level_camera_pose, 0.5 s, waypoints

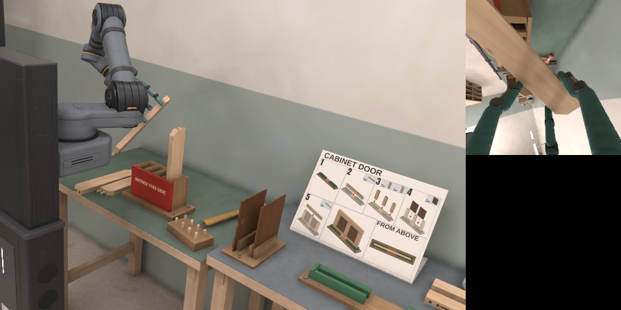R -239 445 1576, 80 58 -17, -4 32 95, 84. Base. Camera 1503, 4 34 94, 99 -12 0
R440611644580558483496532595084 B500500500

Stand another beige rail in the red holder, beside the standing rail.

R450601630588527462533522592060
